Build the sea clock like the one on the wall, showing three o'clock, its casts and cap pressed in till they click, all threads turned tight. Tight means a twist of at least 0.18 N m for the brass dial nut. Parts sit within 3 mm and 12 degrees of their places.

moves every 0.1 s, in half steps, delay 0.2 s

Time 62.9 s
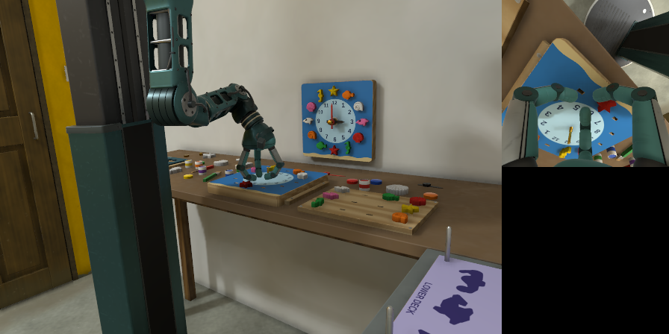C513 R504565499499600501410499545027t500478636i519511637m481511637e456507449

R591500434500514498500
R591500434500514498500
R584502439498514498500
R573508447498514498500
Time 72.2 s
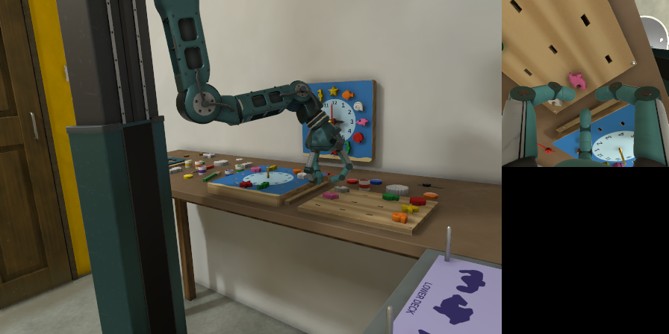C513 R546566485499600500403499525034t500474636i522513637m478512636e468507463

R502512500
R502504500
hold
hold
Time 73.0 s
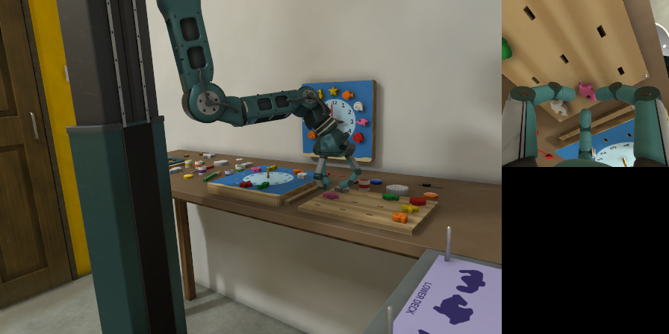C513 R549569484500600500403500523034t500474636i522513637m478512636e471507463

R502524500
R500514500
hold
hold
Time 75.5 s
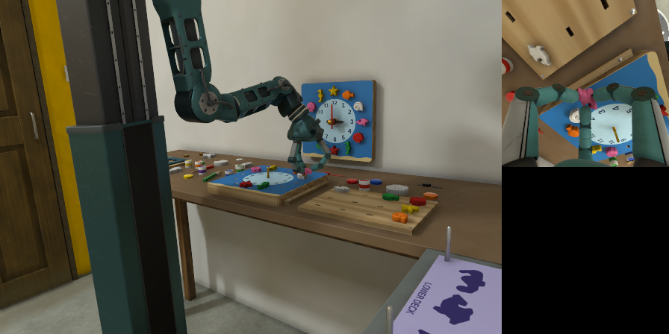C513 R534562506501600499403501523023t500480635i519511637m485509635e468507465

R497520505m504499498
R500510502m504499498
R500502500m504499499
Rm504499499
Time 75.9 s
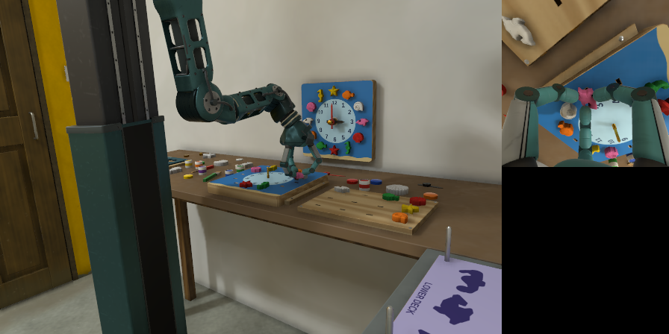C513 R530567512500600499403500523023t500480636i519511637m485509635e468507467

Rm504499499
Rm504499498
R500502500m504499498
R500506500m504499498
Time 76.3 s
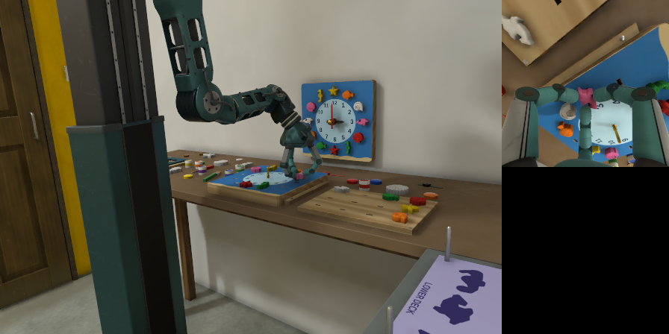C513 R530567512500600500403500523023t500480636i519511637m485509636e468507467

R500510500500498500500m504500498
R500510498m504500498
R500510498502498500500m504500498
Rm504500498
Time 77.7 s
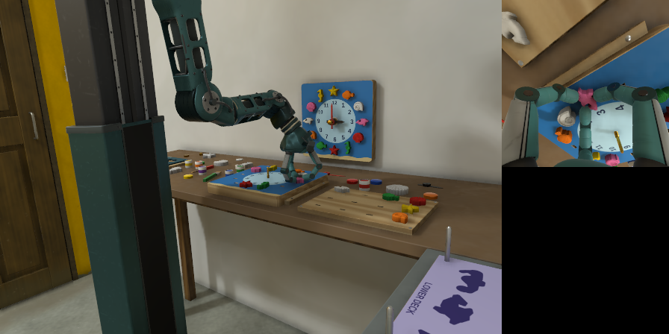C513 R530571512501600501402501521021t500480635i518510635m486508633e468507467

R499500496
R499492496i473485477m522487480
R500490498
R500490498
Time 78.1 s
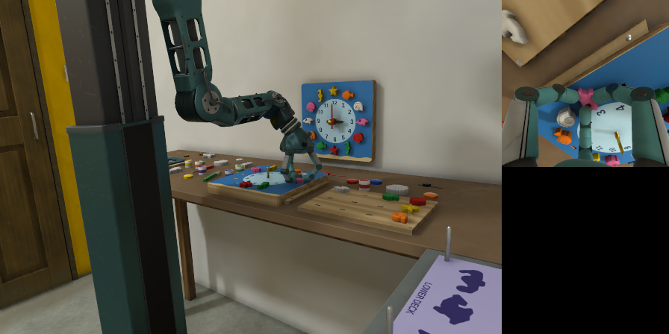C513 R530571512501600500402500521021t500480635i518510635m486508634e468507467

Rt500518486i475486476m521488480
R500494498500500500500t500517487i476486478m520489482
Rt500516488i477487479m518489483
Rt500515489i478487481m518490484
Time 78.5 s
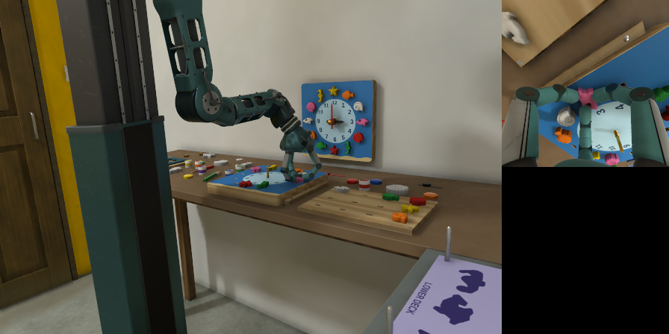C513 R529570512500600500402500521021t500480636i517510636m486508634e468507466

Rt500512492i483490487m514492489
R502500500t500504497i493496496m505497496
Rt500499500i500500501m499500500
R502494500i501501500
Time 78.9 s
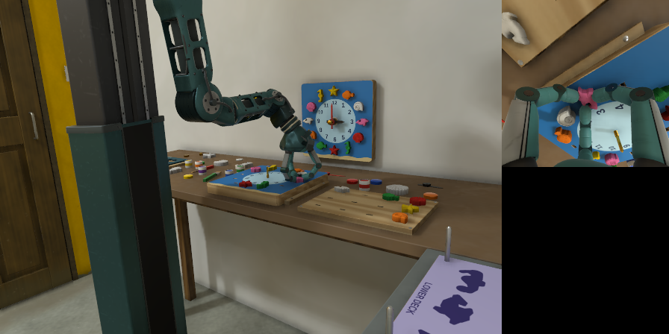C513 R529570512500600500402500521021t500480636i517510637m486508635e468507466

R502484498i501500500
R507478495t500499500i501501499m499501500
R518474487t500496500i503502499m495503500
R542482471t500491500i507504499m491505501
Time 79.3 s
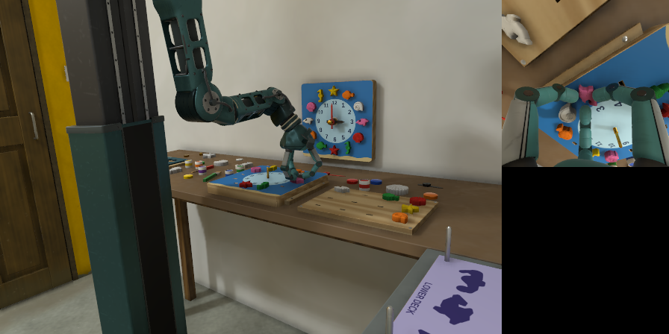C513 R530569512500600500402500521022t500480636i518511637m486508635e468507466

R566490456500504500500i506504500m491505501
R583498445t500495500m494504501
R590500440500504500500m497502501
R592500438500504500500
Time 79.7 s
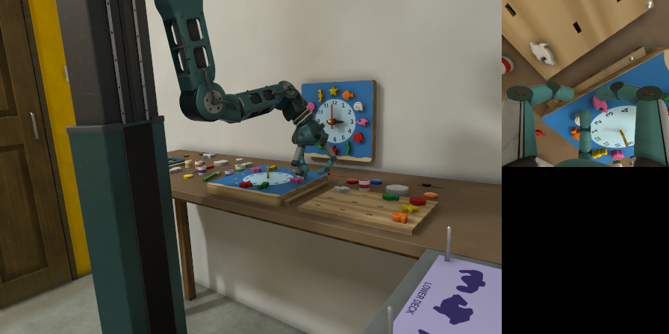C513 R540565505500600500403500523038t500471636i524514636m477513635e470507467

R592500440500504498500
R592500440498504498500
R590498440498504498500
R590498440500506498500
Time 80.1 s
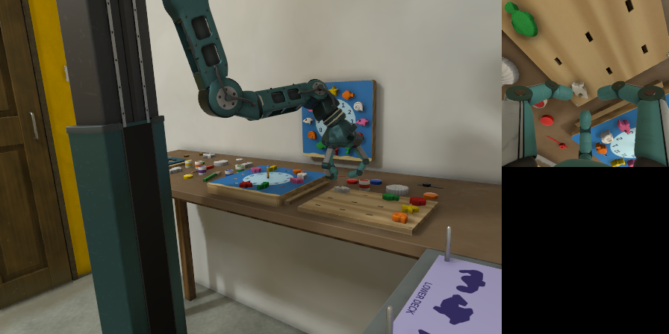C513 R559565492500600501403499525041t500471636i525514636m476514636e481505469

R588500440
R579504446500504500500
R564508458
R541514474500502498500
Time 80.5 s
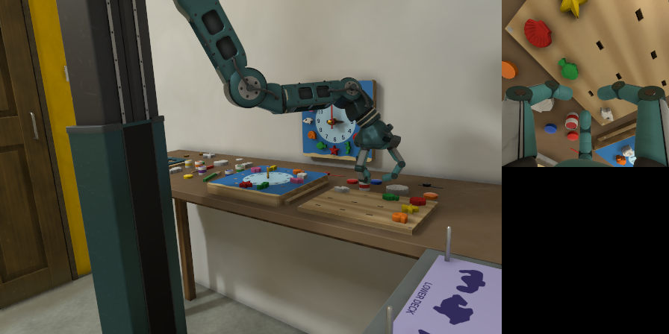C513 R578565480500600501404500528041t500471636i525514636m476514636e495500469

R518520487
R505516495
R502508500
hold
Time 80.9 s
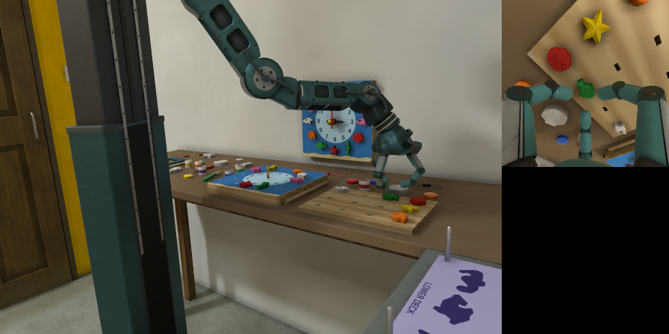C513 R585569475500600501404500529041t500471636i525514636m476514636e505495468

hold
hold
R500510500
R498522500
R498526498
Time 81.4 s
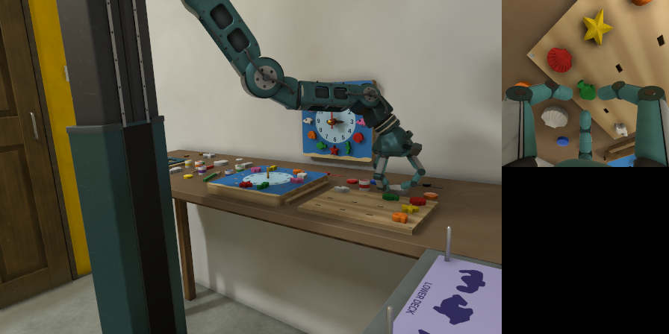C513 R585569475500600501404500530041t500471636i525514636m476514636e506495468

R500524498500502500500
R502514498
hold
hold
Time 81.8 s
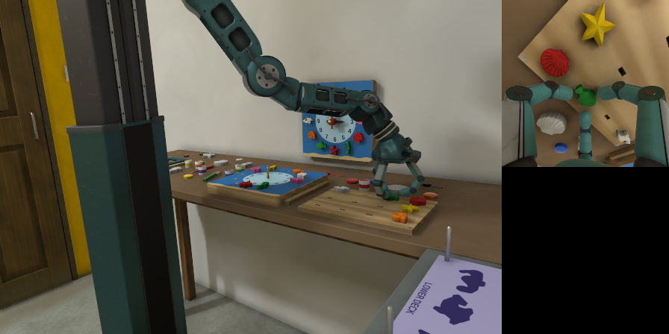C513 R585574474500600500405500530041t500471636i525514636m476514636e507494468

R498500500t500504500i498499500m502499500
Rt500506500i496498500m504498500
hold
Rt500504500i496498500m504498500
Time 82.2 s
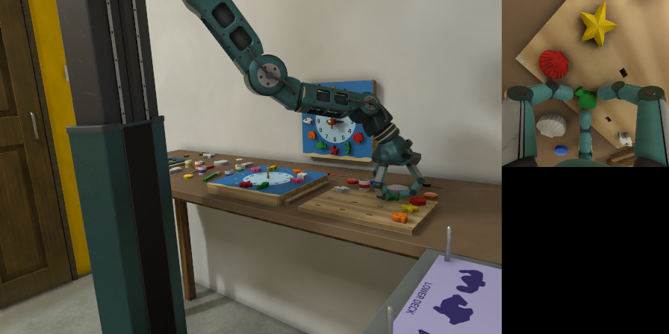C513 R585575474500600500405500530039t500472636i524514636m476514636e508494468

Rt500498500i496498500m504498500
Rt500499500i499499499m501499499
Rt500501498i496498497m504498497
Rt500504498i495497496m505497496
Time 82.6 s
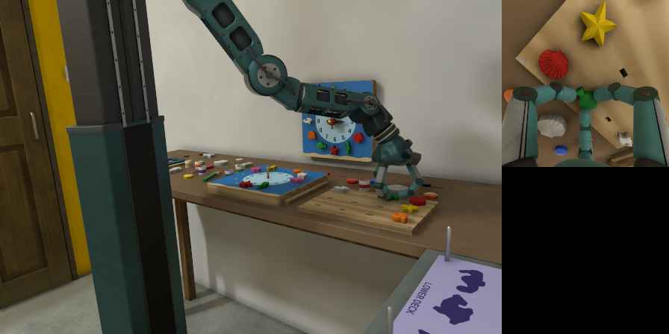C513 R585575474500600500405500530031t500475636i520512637m480512637e507494468

Rt500504498i494497496m506497496
hold
R500498500
R500486500
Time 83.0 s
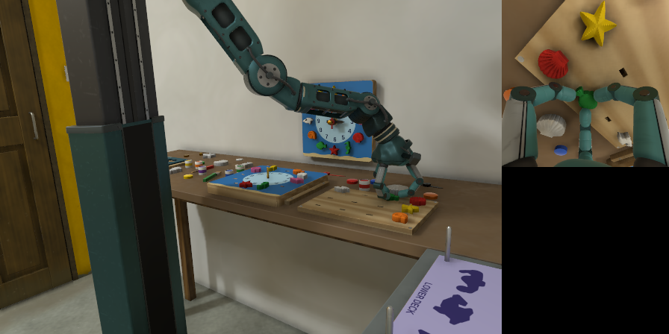C513 R585575474500600500405500530030t500475636i520511636m480511636e507494468

R498470500
R491450505
R477438511
R447450522m506496496
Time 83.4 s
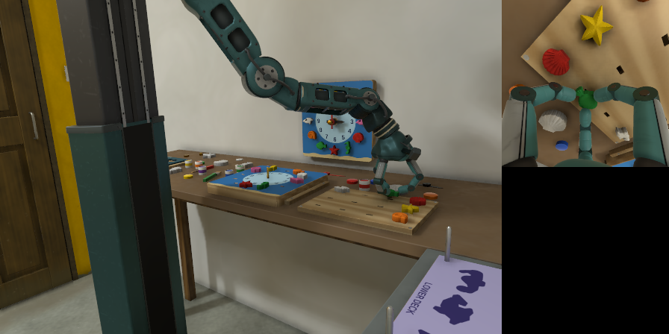C513 R585571475500600500405500530030t500475636i520511636m480511636e506495468

R420472534t500505498i493496496m507496496
R403492541t500506497i492495495m508495495
R399498543i491495495m509495495
R397502544
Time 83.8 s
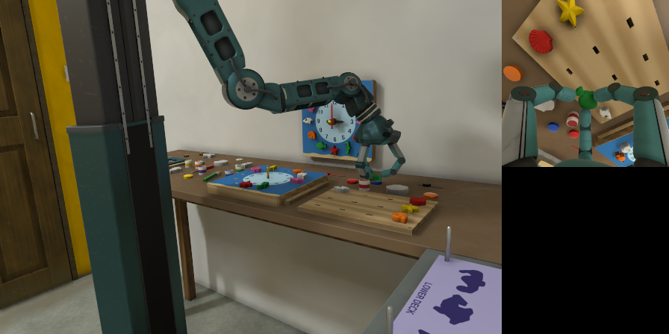C513 R573562480501600500405501530030t500475636i520511636m480511636e494501468

R399502543
R401502543m509495494
R402500545
R400500545
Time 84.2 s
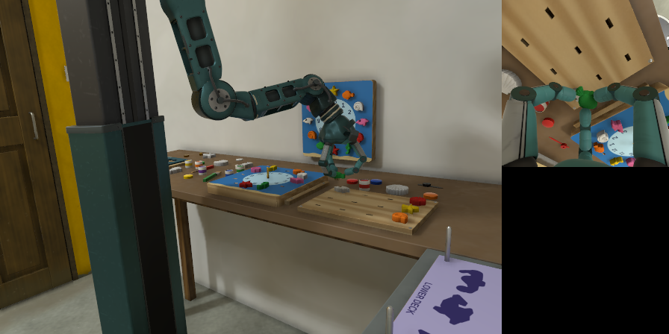C513 R552562489501600500405501530030t500475636i520511636m480511636e477506466

R399500543
R399502543
R399502543
R399500543
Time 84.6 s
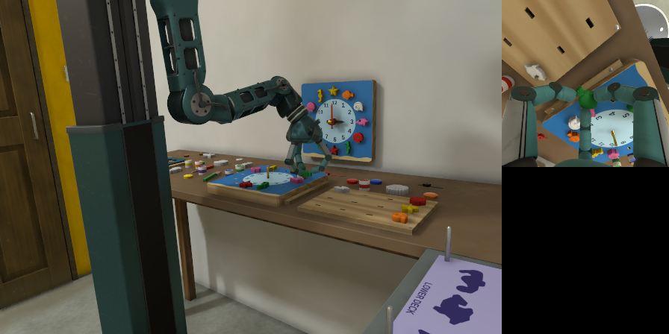C513 R531562498501600500405501530030t500475636i520511636m480511636e464507462

R399500543
R400502545
R400502545
R400500545
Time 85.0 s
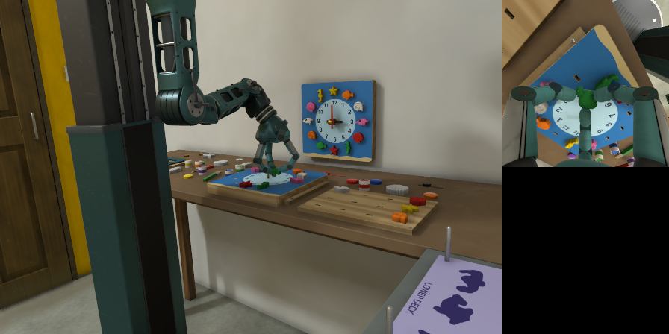C513 R510562507501600500405501530030t500475636i520511636m480511636e459507456

R405502543
R422508536
R441514527
R464522518
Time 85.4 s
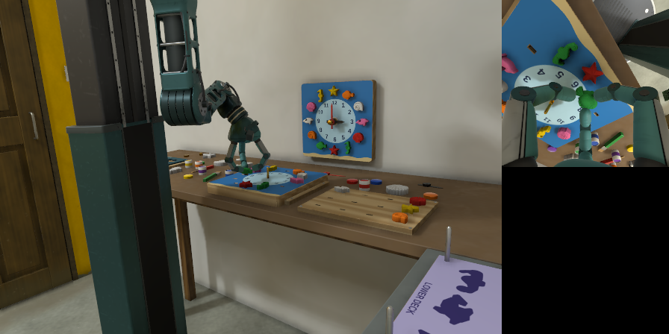C513 R490562516502600500405501530030t500475636i520511636m480511636e461507455

R483526509t500504498i494497497m506497497
R495520505
R498510502
Rm506497496
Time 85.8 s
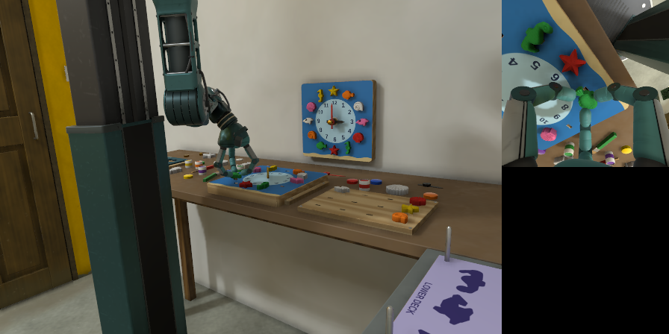C513 R483566519501600500405500530030t500475636i520511636m480511636e462507458

hold
hold
R502502498500506500500
R504502497498512500500
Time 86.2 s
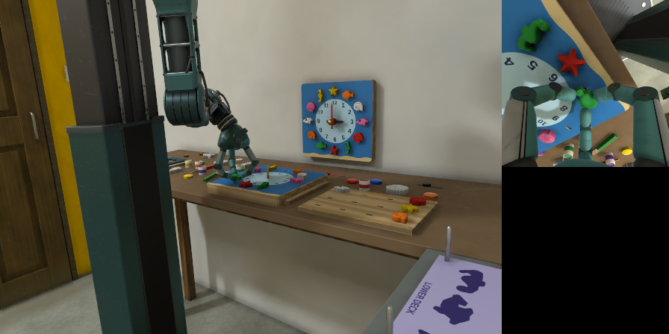C513 R483567519500600500405500530030t500475636i520511636m480511636e462507458

R502502498
R500504500
R500510500
R500512500
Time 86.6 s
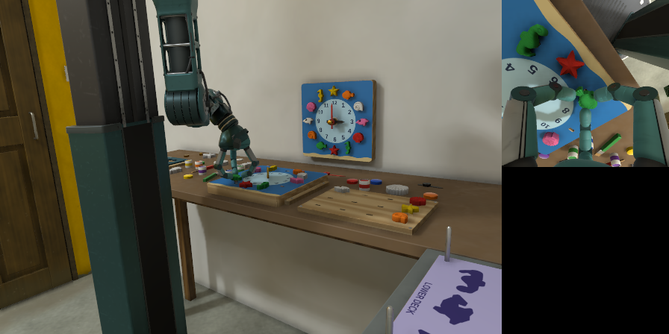C513 R483568518500600500407500536030t500475636i520511636m480511636e462507459

R500508500
hold
hold
hold
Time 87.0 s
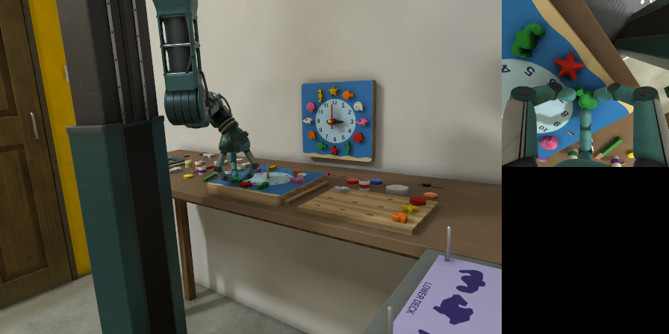C513 R483569518500600500406500535030t500475636i520511636m480511636e462507459

R500510500t500508495i489494493m511494493
R500522500t500513491i483490487m518490487
R500528500t500515490i481489485m519489485
R500532498t500516490i478487484m521488483
R500522498t500518489i476486482m523486481
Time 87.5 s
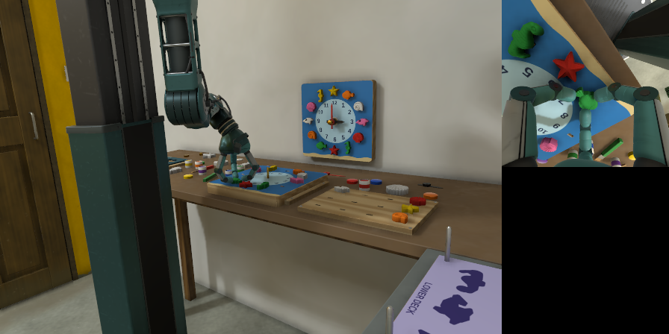C513 R484571519500600500406500535031t500476635i520512634m480511635e462507460

R500508498t500520488i474485481m526485479
R500500498
R500494498i474485479
R500492498t500520486m526485477
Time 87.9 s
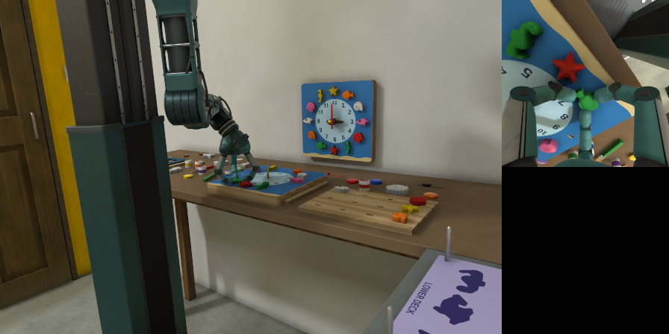C513 R484571518500600500407500535030t500476635i521512634m480511635e462507460

R500492500t500519487i475486479m524486478
R500492500
Rt500519486
Rt500518487i476486480
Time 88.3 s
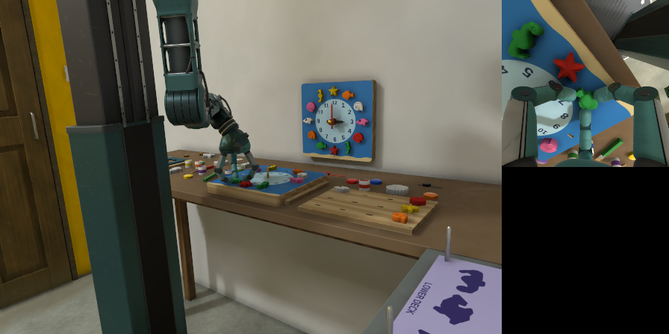C513 R484570518500600499406500535030t500476636i520512635m481511636e462508459

Rm523487479
Rt500514491i481489487m518489486
R500498500t500505497i493496496m507496496
R500500500t500499500i500500501m499500500
R500494500t500498500i501501500
R500482500t500499500i500500499
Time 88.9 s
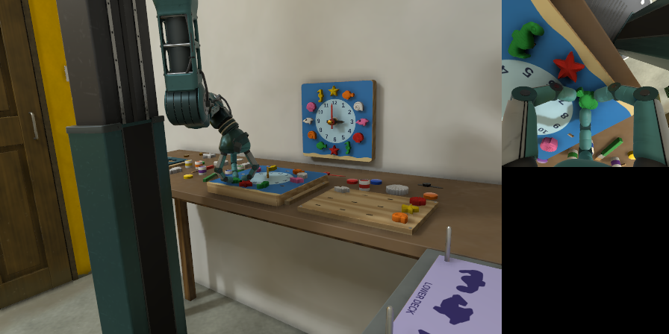C513 R484570518500600499406500535030t500476636i520512636m481511637e462507459

R506458497t500499500i501500499m499501500
R515440494t500499500i501500500m498501500
R543446488i501500501
R571464477500496500500t500500501
